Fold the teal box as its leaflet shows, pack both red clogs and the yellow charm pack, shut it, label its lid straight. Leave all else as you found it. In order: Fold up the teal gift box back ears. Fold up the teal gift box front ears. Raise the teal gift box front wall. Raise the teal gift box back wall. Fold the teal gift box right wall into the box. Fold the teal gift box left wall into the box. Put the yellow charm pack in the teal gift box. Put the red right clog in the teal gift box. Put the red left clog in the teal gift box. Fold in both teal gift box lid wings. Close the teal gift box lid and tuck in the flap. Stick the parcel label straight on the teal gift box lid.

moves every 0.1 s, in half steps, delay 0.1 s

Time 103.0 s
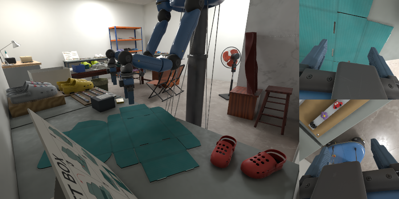C520 R422576562500600500466500594094e492528599 L468576454500600500466500594094e535530496

hold
R500494500 L500494500
R500480500e500482500 L500480500e500482500
R500464500e500464500 L500464500e500464500
R502456501e500456500 L500456500e500456500
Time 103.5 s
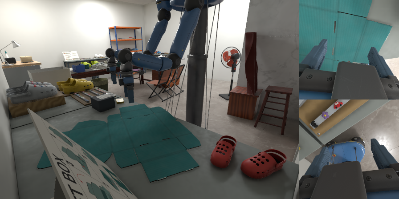C520 R422571562500600500466500594094e492524599 L468571453500600500466500594094e535526496

R502458501e500458500 L502458501e500458500
R500468500e500462500 L502466501e502462501
R500484500e500478500 L500484500e502480501
hold
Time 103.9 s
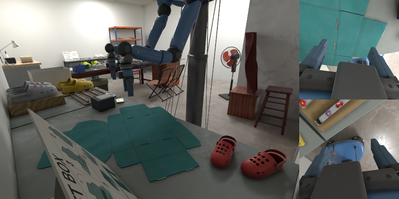C520 R422564562500600500466500594094e492516599 L468564454500600500466500594094e535518496

L500500500
hold
hold
hold
hold
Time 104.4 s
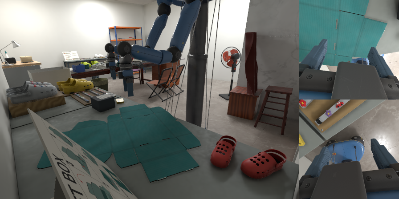C520 R422565562500600500466500594094e492516599 L468565453500600500466500594094e535518496

B500501500
B500505500
B501512500
B501520500
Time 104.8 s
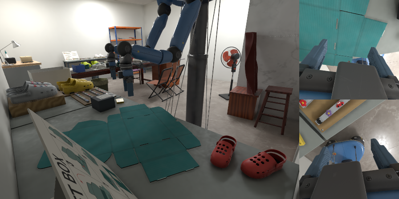C520 R422565561500600500466500594094e493516596 L468564453500600500466500594094e535518494

B502527499
B502533499
B503538500
B503544500
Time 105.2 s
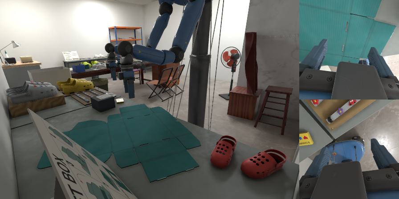C520 R426565549500600500466500594094e497516583 L472564440500600500466500594094e539518480

B503548499
B503552499
B503556499
B504559499
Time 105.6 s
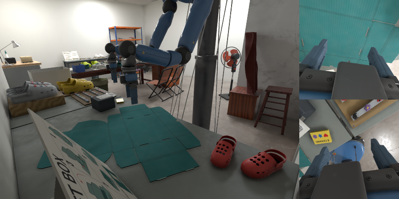C520 R432565528500600500466500594094e504516561 L478564419500600500466500594094e546518458

B504561499
B504562499
B504563499
B504562499
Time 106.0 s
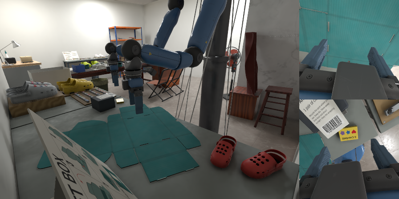C520 R440565502500600500466500594094e511516534 L485565393500600500466500594094e553518431

B504561499
B504558499
B503556499
B503553500
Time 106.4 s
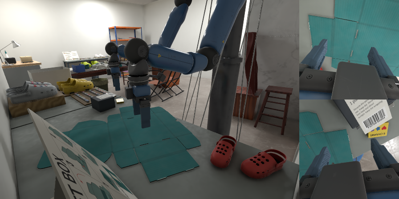C520 R447565476500600500467500594094e519516509 L492565367500600500467500594094e560518406

B503548500
B503543499
B502538499
B502533499
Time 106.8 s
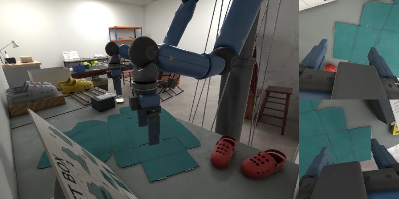C520 R453565456500600500467500594094e524516490 L498565347500600500467500594094e566518387

B502526500
B501519500
B501512500
B500506500
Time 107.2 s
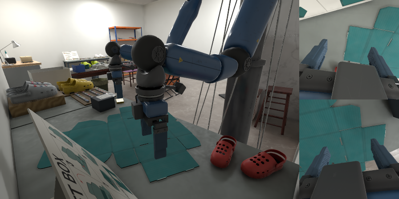C520 R456565446500600500467500594094e527516481 L501565336500600500467500594094e568518378

hold
hold
hold
hold
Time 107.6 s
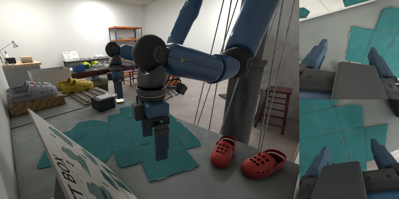C520 R456565446500600500467500594094e527516481 L501564336500600500467500594094e568518378

hold
R484522528492500498460 L476510535503500502475
R471548555487498495460 L451518575508500502460
R468572549489498496460 L443524589510498503460
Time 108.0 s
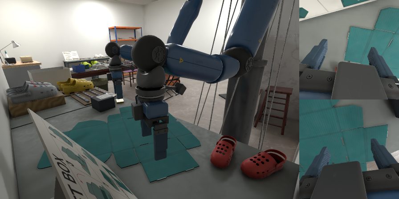C520 R454568449501600496467504594094e526516484 L498566341499600502467498594094e566518380

R471588523494500499460 L442534582510498503460
R477596503498500499464 L452558556
R481588494 L462582527505500503460
R489552491 L472594505502500504471
